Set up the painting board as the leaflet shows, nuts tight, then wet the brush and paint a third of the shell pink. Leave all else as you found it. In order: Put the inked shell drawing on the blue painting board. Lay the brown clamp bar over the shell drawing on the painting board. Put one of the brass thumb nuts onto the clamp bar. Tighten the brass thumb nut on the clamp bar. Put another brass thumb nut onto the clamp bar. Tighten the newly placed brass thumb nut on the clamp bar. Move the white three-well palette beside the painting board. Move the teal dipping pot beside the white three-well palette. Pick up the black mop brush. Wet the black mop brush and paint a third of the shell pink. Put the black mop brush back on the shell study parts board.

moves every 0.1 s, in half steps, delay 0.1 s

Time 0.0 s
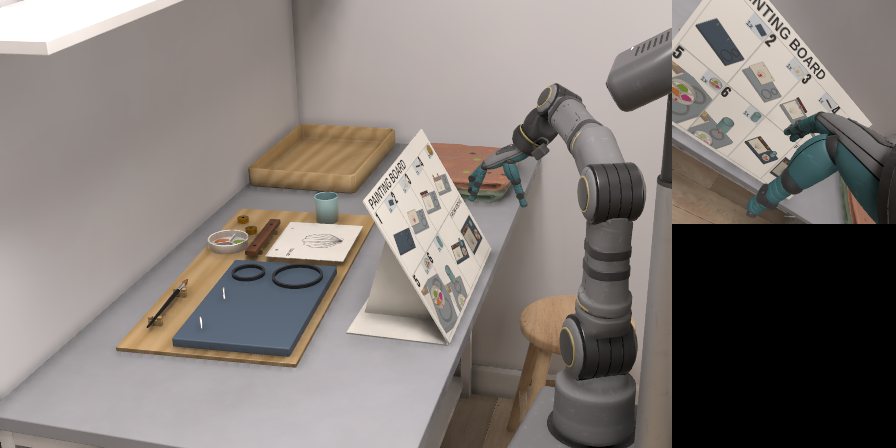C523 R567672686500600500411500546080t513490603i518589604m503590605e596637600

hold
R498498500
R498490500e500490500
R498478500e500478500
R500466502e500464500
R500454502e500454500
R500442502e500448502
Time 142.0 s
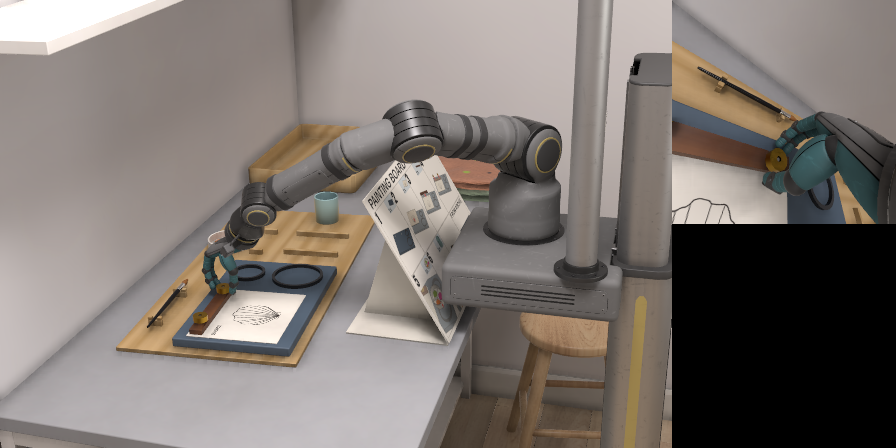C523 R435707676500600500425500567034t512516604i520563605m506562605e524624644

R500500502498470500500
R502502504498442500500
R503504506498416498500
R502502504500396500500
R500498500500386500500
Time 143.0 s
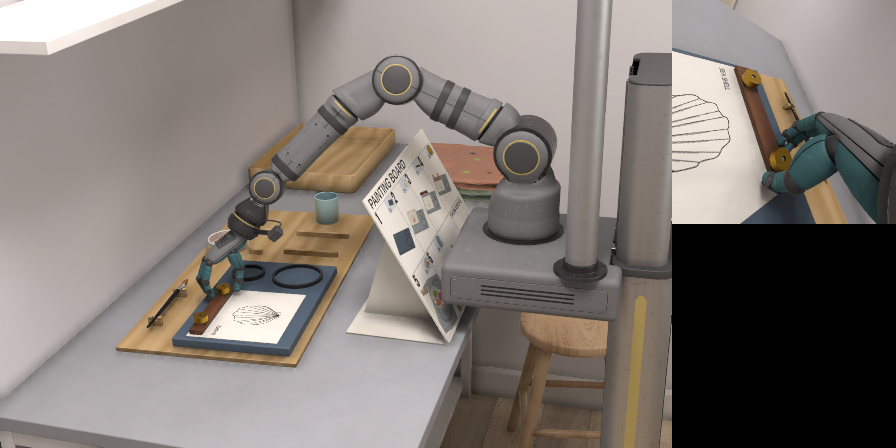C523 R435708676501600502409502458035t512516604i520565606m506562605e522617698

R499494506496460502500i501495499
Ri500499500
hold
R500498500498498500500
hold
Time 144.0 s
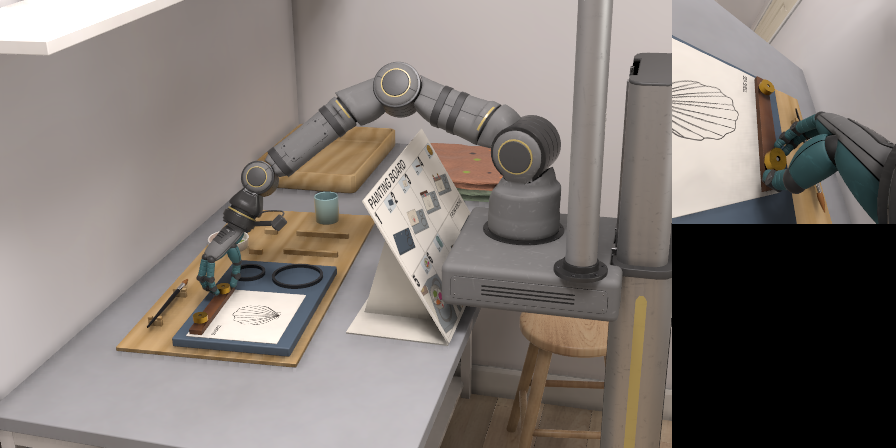C523 R435707676499600500418500442026t513520604i520558606m506559605e522622704

Rt500498500m500495500
Rt501510497i499494498m499495498
Rt502523492i498489496m499491496
Rt504532487i498485494m499488494
R500498502500504500500t503530488
R500498500500522500500t503530487i498484494m499487494
R500498500500542500500t502529488
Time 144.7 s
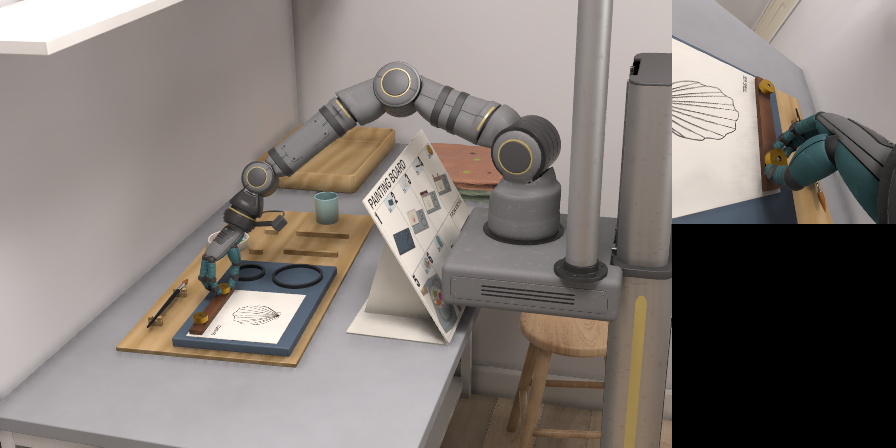C523 R435707676500600500417500444018t514524604i521554605m505555604e522621704

R500498500500558500500t502527489i497485495m500488495
R500500500500566500500t503525490i497487495m500489495
R500500502500568500500t504522492i498489496m500490496
R498500504500570500500t506519494i498491497m500491497
R499498506502570500500t508518495i498493498
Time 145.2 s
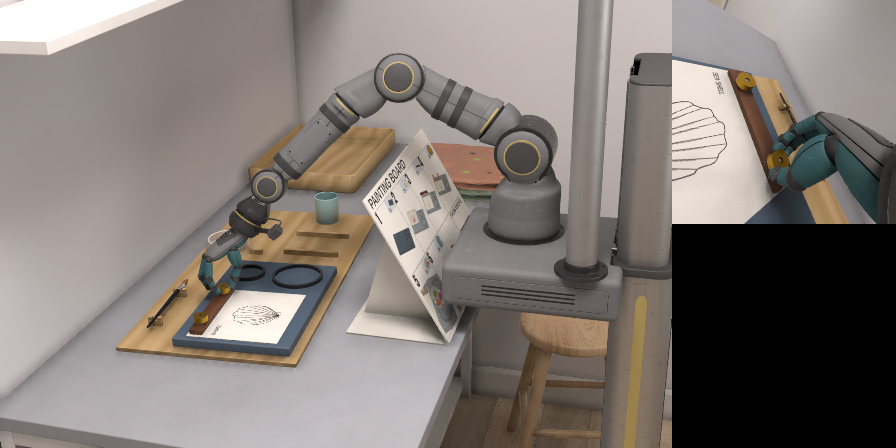C523 R435707675500600500401500483017t507525603i521552605m506557605e522612688

R499498506502568502500t510517495
R499496508502550502500t511516495
R499496508i499495498m498489496
Rt512515496
hold
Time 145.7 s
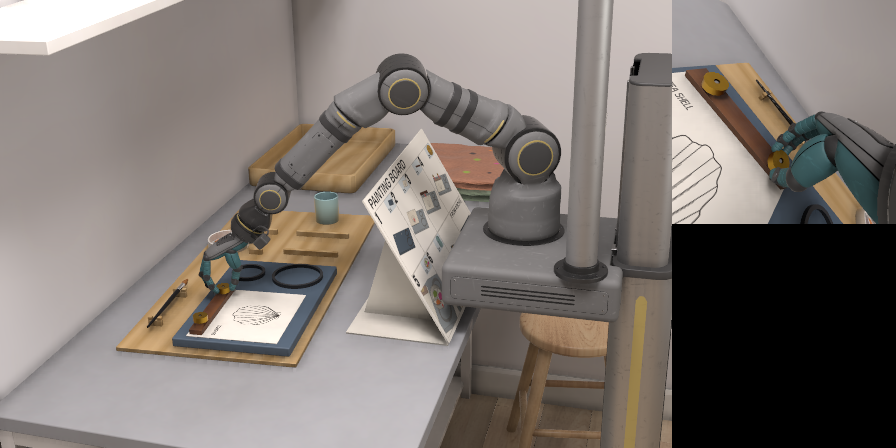C523 R435707675500600500401500514017t507524604i521551605m505557605e522610670

Rt513516495
Ri497494498
Rt507508498i498497499m500495498
Rt499500500i500499500m501500500
Rt499499500i500501500m500501500
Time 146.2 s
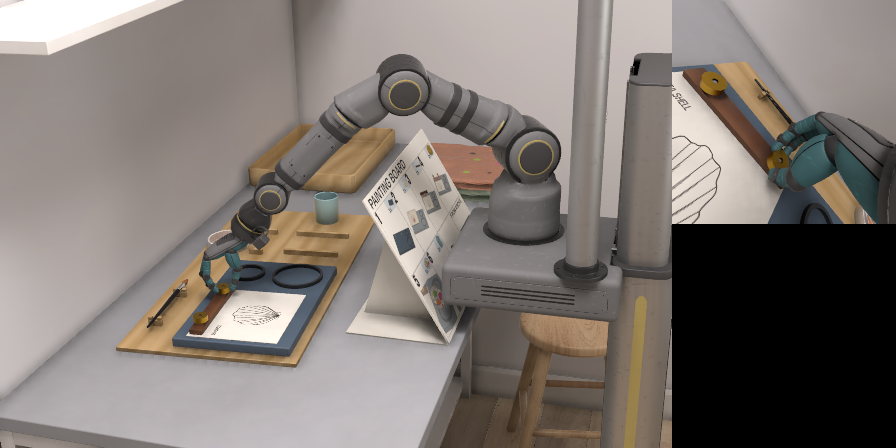C523 R435707675500600500401500514019t507523604i522552605m505557605e522610669

R501498508500502500500t500499500i500502500m500502500
Rt500499500i500502500m499503500
Rt500498500i500502500m500503500
Rt502492500i500510500m500508500
Rt504492500i499511500
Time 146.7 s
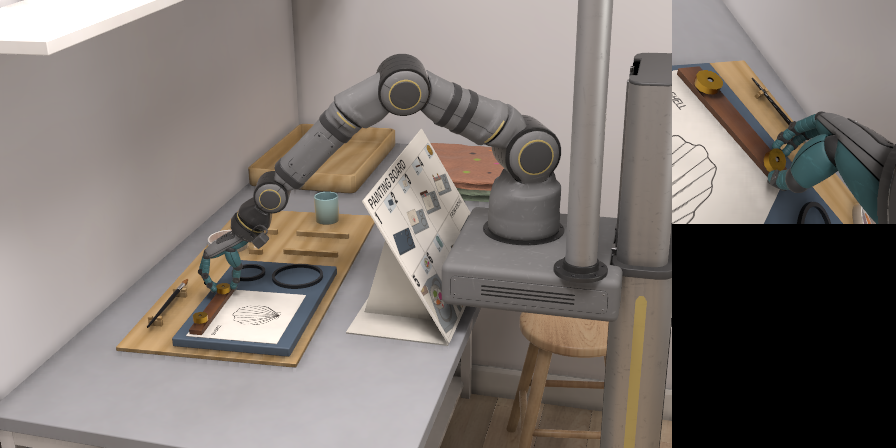C523 R435707676499600500401499515027t507519604i522557605m505561605e522610669

Rt504494500i498508500m500504500
Rt503497500m500501500
Rt502499500i499501500
hold
R500494502
R500486502
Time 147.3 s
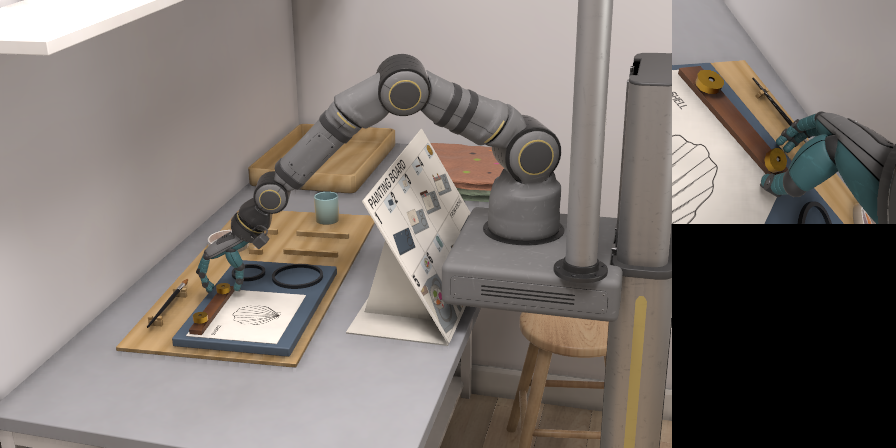C523 R435707676500600500401500515040t512513604i520565605m505566605e522610669

R499472508500502500500
R498462520
R497460545500506500500
R495466577500510500500
R493478608500514502500
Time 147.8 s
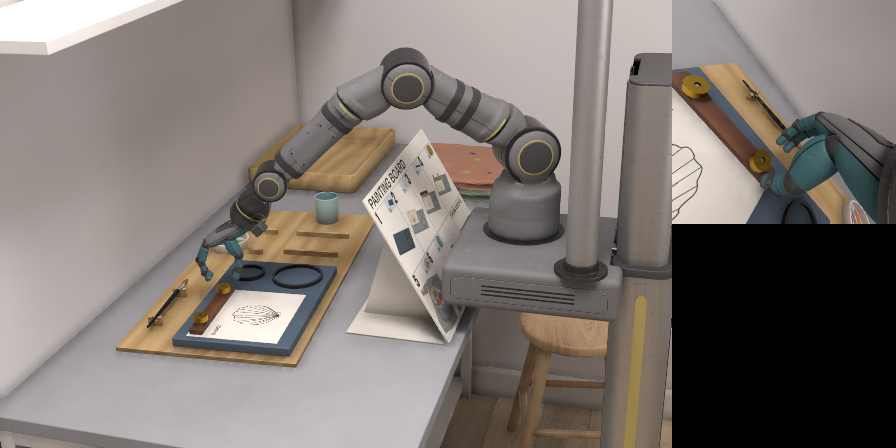C523 R435701680500600500401500517040t512513604i520565605m505566605e523608670

R491488630500516502500
R491496642500518502500
R491498646500518502500
R491500648502518502500
R491500648502518502500
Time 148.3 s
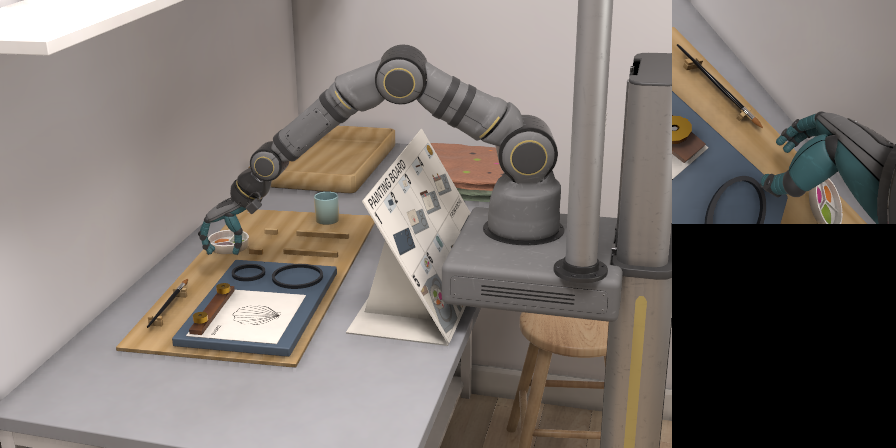C523 R432699709499600501404498529040t512513604i520565605m505566605e522610685

R491500648502518504500
R491498648500520504500
R491500644500520504500
R492502636500518502500
R494504616500514502500
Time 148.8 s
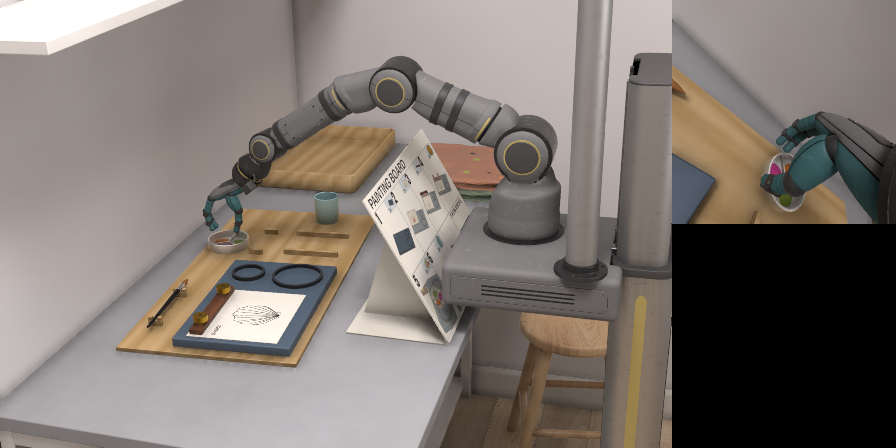C523 R430700737497600502409497541040t512513604i520565605m505566605e521620698

R494504589502510502500
R497504557502508502500
R500502530
R499500512500502502500
hold
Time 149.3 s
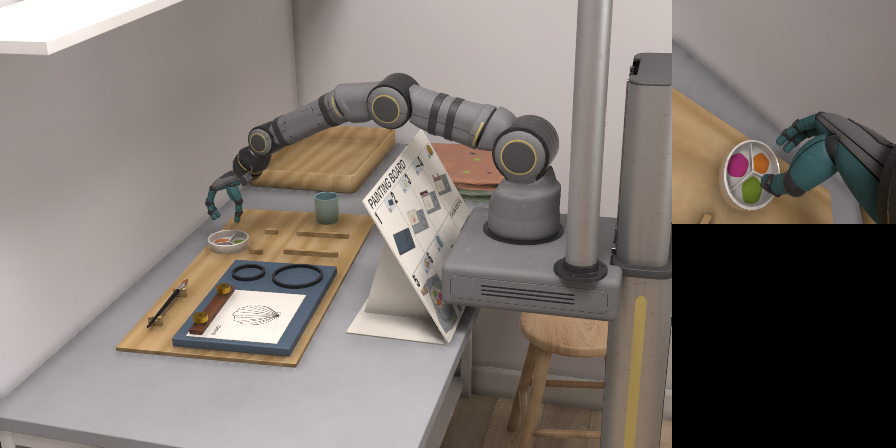C523 R430700750497600502411496546040t512513604i520565605m505566605e520627704

hold
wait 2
Rt500495501i500507500m500503500
Rt501481500i500522497m500515499
Rt500466493i498532492m499527495
Rt500464486i498536485m498538487
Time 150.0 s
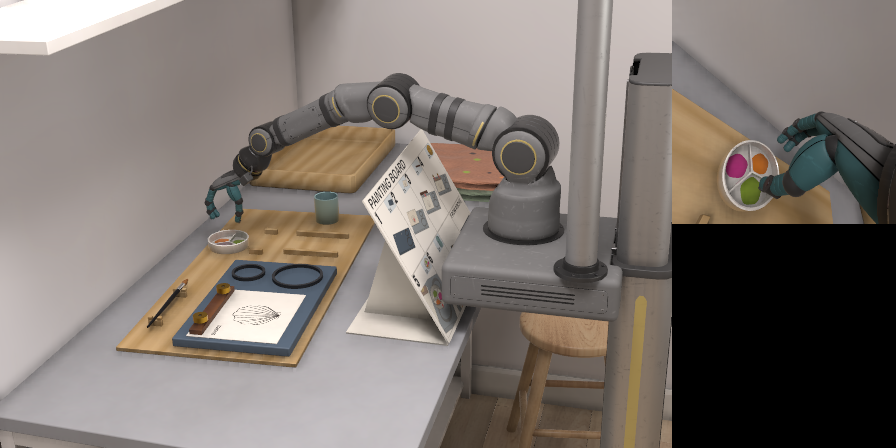C523 R430700750496600502411496546052t512507605i520573605m505570605e520627704

Rt500473486i498525487
Rm499516492
Rm500508495
Rt500498497
R500502500t500502501i500497502m500498502
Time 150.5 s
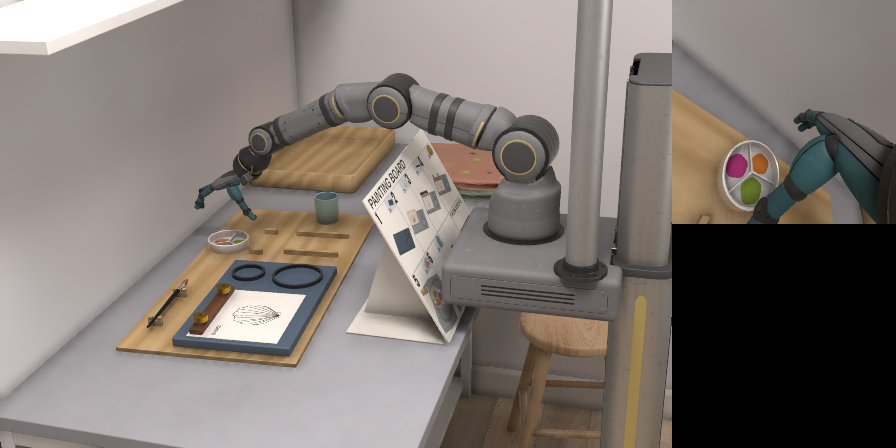C523 R430700750496600502411496546080t512469590i518610590m504609592e520627704

R500512500t500508506i500495504m500495504
R500524500t500510508i500495504
R502542500t500504503i500495504m500495504
R502556502i500495504m500496504
R502564502i500495504m500496504
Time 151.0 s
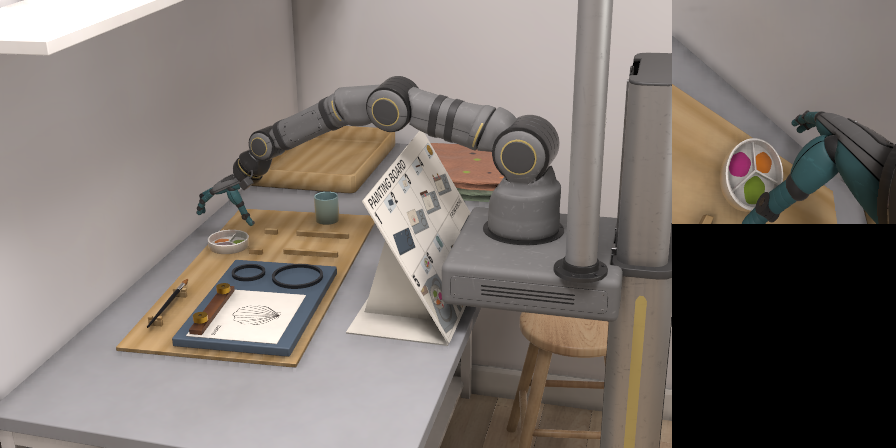C523 R430705749496600502411496546080t512477596i518604595m504604597e520631704

R500560502t500501500m500497502
R500548500t500503502
R500532500t500501500i500497501m500498500
R500518500t500506503i500495502m500497501
Rt500501501i500499500m499500500
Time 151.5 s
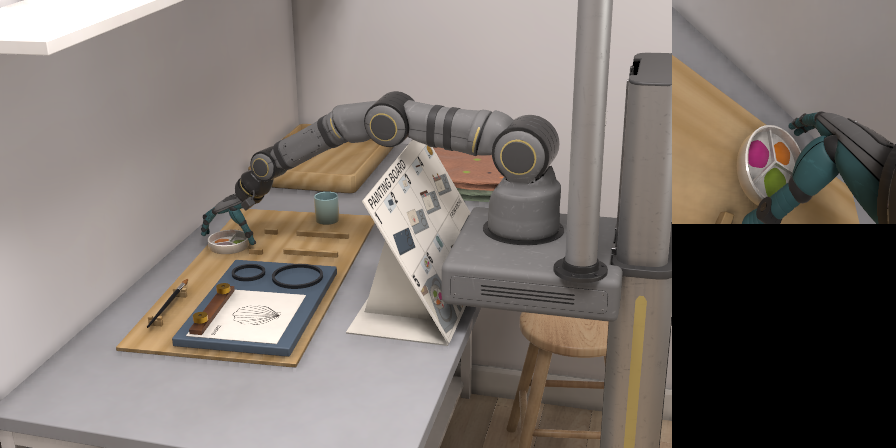C523 R430715749496600502411496546080t513478596i518599598m504600599e519637705

Rt500504502i500498501m500499501
Rt500499500i500503499m500502500
hold
Rm500501499
Rt490500500i500489505m500488504
Rt491509504i501484506m500484504
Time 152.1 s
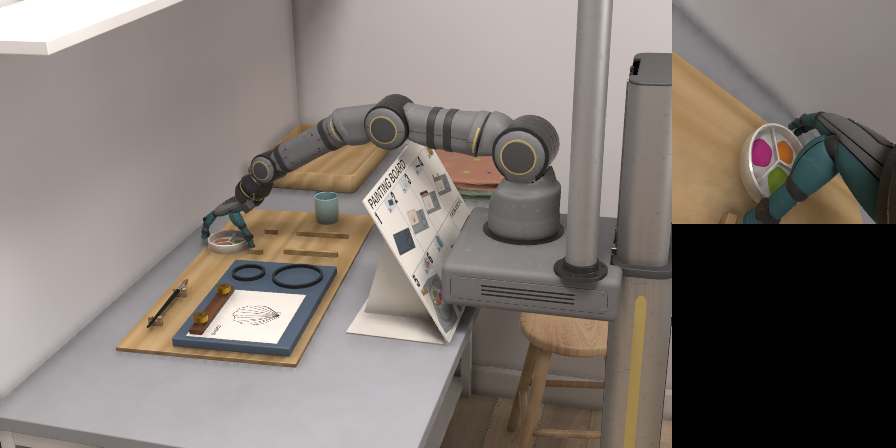C523 R430716749496600502411496546080t510480598i518597600m503598600e519638705

Rt494514505i501484505m500485503
Rt500518505i500484503m500486502
Rt502519504i499489502m500487502
Rt500520503i499484502m500486501
Rt500525502i499483501m500484499
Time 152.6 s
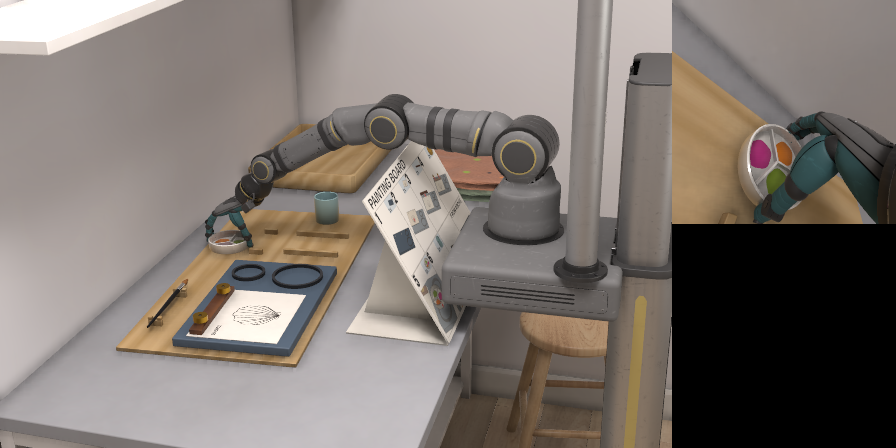C523 R429715750496600502411495546080t505489601i519584604m503584605e519638705

Rt502530502
Rm500484499
Rt503527502i498483502m500483499
Ri498482502m500482499
hold
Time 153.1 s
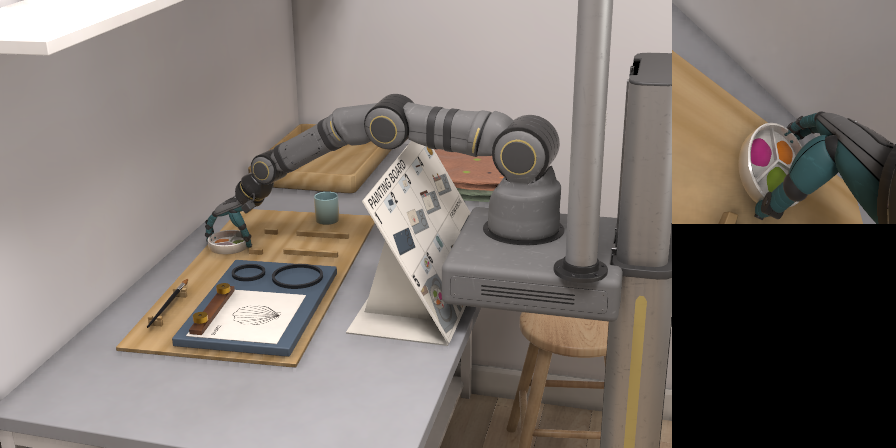C523 R430716749496600502411496546080t506492602i519586603m503585604e519637705

hold
R502490500
R502478498
R509456489
R518440478498498498500
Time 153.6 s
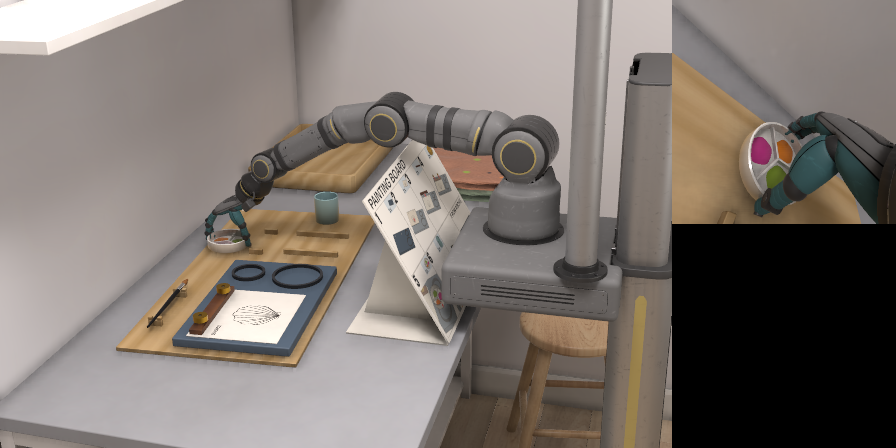C523 R430714749496600502411496546080t507493603i519588603m502587604e519636705

R535434458498488498500
R551440438498474498500
R565456418500454498500
R573472405500434498500
R576484396500418498500
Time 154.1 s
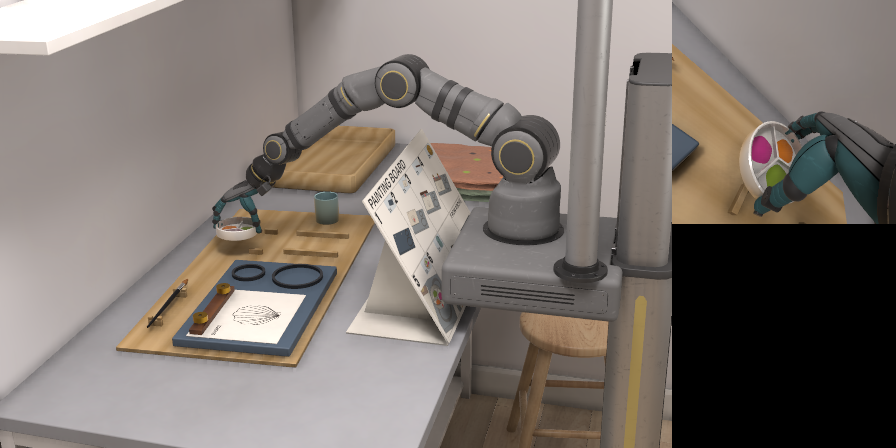C523 R438703739497600501405497532080t507493603i518589603m502587604e525618705

R576488394500408500500
R573490399498404502500
R567492405498404502500
R561494418498404502500
R554496427498402500500
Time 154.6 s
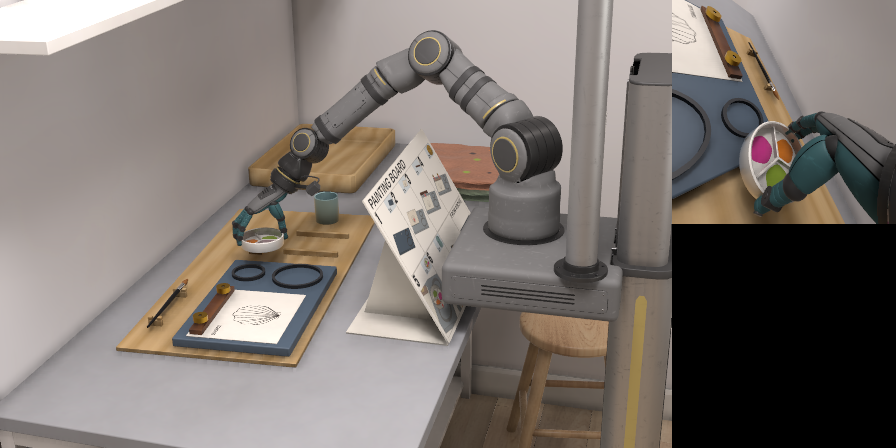C523 R454702717497600500406497465080t507493603i518589603m502587604e543612722

R549498436498402500500
R545500440498402500500e501544526
R546502442498402500500e488540514
R544504442498402498500
R542504445498404498500
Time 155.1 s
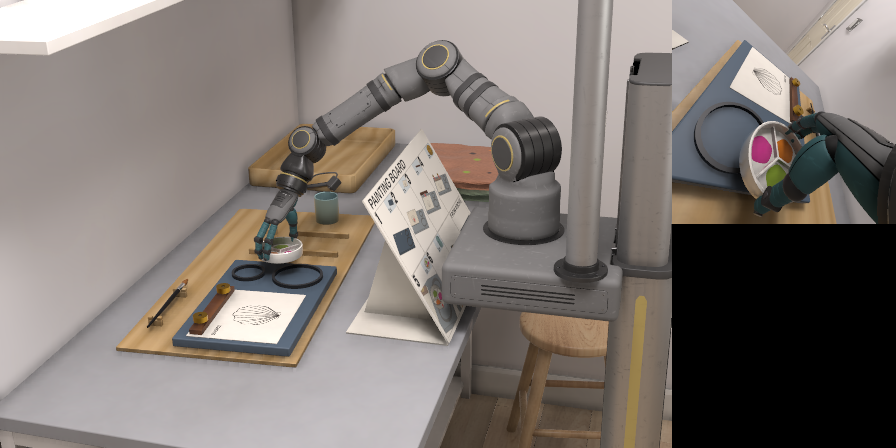C523 R463702704498600498448497414080t507493603i518589603m502587604e544620728

R540504449498412498500
R533502458498428498500
R525502469500446498500
R514500482500468500500
R507500491
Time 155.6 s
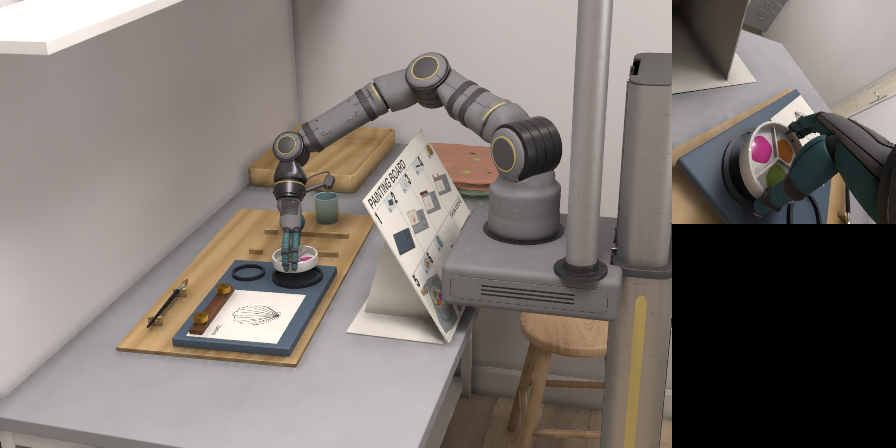C523 R469703696500600497494497400080t507493603i518589603m502587604e539624726

hold
hold
R500498500
hold
Re495492493
Re485476478
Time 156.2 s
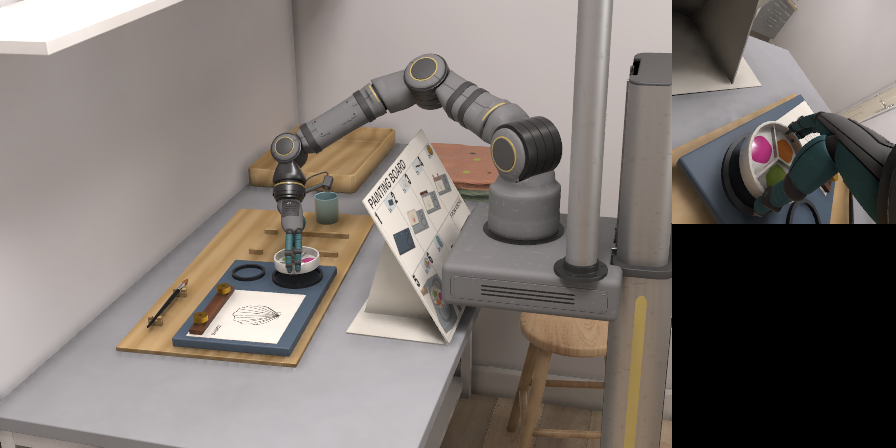C523 R470703696500600497496497400080t507493603i518589603m502587604e539624725

Re477458460
R500498500e472452449
R500498500500500500500e469454443
Re469460441
Re466466438
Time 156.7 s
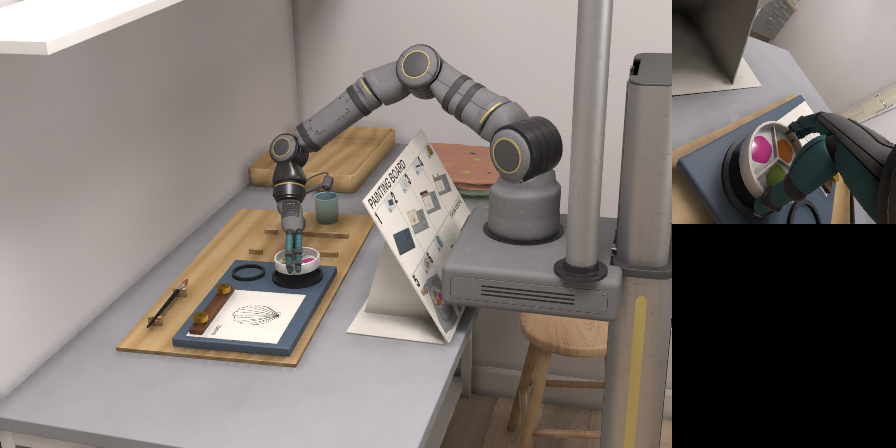C523 R470703696500600496496496400080t507493603i518589603m502587604e535618719

Re468470435
Re470476433
R498496502e473484443
Re483490462
hold
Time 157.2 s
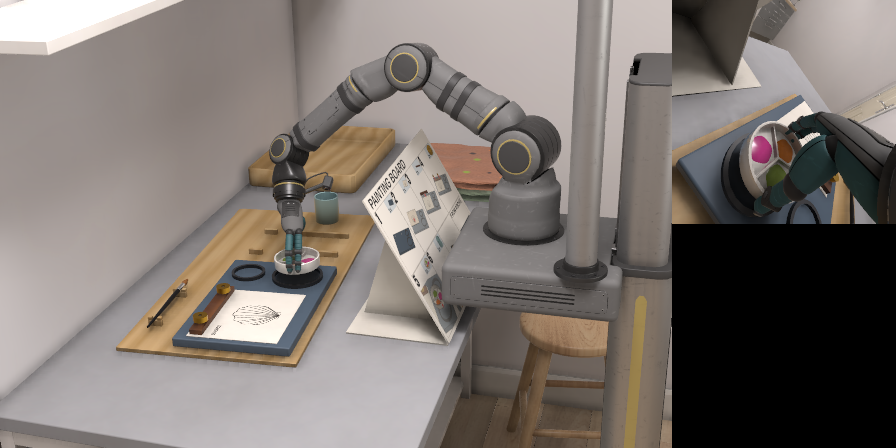C523 R470703696500600496496496400080t507493603i518589603m502587604e528612705

hold
hold
hold
R500500500500490500500
R500500500500476500500
R500502500500452500500
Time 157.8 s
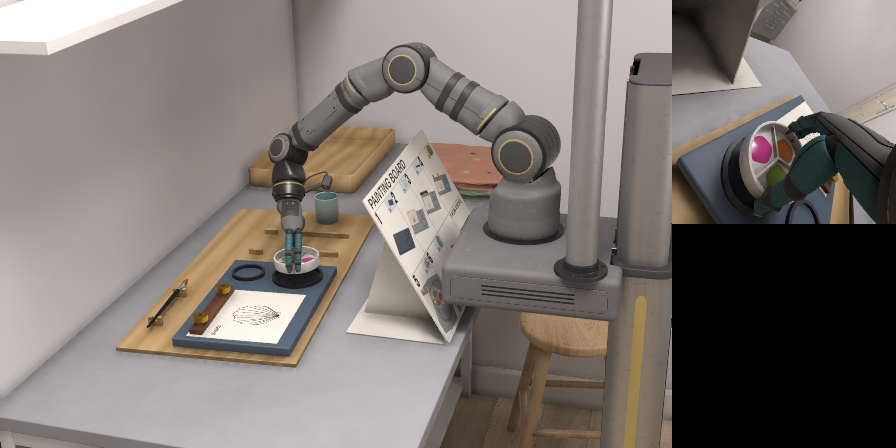C523 R470703696500600497500497400080t507493603i518589603m502587604e527612704

R500504500500432502500
R500506500500416502500
R498508500500408502500
R498508500500404500500
R498508500500404500500
